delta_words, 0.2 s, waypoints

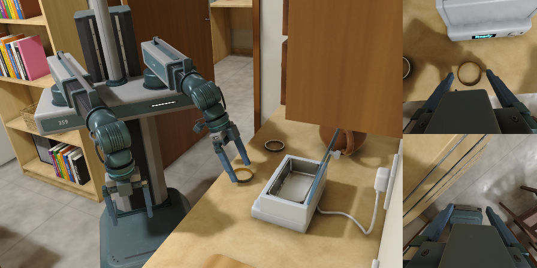R -233 620 700, 0 100 0, -97 0 -26, 80. L 61 600 848, 34 92 -20, -50 0 -87, 80. Camera 625, -4 49 87, 100 9 0

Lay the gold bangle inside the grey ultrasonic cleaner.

R right 0 L right 3 down 8 near 1 tipaway 3 tipleft 4
